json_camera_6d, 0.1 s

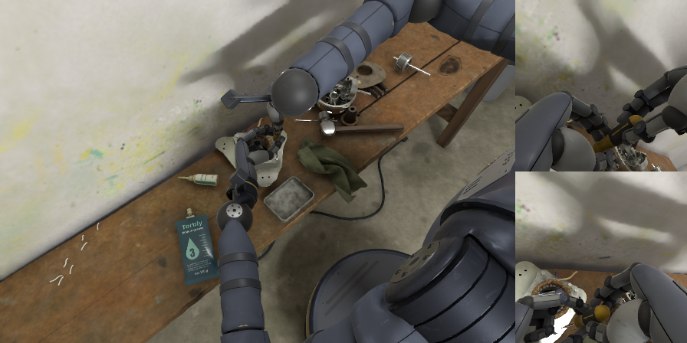R 43 -107 760, 3 53 85, -4 -85 53, 15, tips 15 30 124, 24 59 125, 7 60 126, -10 43 56, -22 42 51. L 39 -82 796, 77 -51 38, 64 64 -42, 14, tips 15 -30 124, 24 -59 125, 6 -60 126, -10 -40 62, -21 -40 56. Base. Camera 783, -3 -53 -85
{"right": {"position": [0.043, -0.107, 0.760], "rotation": [-0.999, 0.053, 0.003, -0.044, -0.849, 0.526], "gripper": 0.015, "thumb": [0.015, 0.030, 0.124], "index": [0.024, 0.059, 0.125], "middle": [0.007, 0.060, 0.126], "ring": [-0.010, 0.043, 0.056], "little": [-0.022, 0.042, 0.051]}, "left": {"position": [0.039, -0.082, 0.796], "rotation": [0.027, -0.568, -0.823, 0.636, 0.644, -0.424], "gripper": 0.014, "thumb": [0.015, -0.030, 0.124], "index": [0.024, -0.059, 0.125], "middle": [0.006, -0.060, 0.126], "ring": [-0.010, -0.040, 0.062], "little": [-0.021, -0.040, 0.056]}, "base": [0.000, 0.000, 0.000]}

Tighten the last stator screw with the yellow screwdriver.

{"right": {"position": [0.043, -0.107, 0.761], "rotation": [-0.999, 0.054, 0.003, -0.044, -0.849, 0.527], "gripper": 0.020, "thumb": [0.015, 0.027, 0.124], "index": [0.023, 0.062, 0.125], "middle": [0.007, 0.063, 0.126], "ring": [-0.010, 0.043, 0.056], "little": [-0.022, 0.042, 0.051]}, "left": {"position": [0.039, -0.082, 0.796], "rotation": [0.027, -0.570, -0.821, 0.636, 0.644, -0.425], "gripper": 0.000, "thumb": [0.016, -0.043, 0.121], "index": [0.023, -0.054, 0.124], "middle": [0.006, -0.054, 0.123], "ring": [-0.010, -0.040, 0.059], "little": [-0.021, -0.040, 0.054]}, "base": [0.000, 0.000, 0.000]}
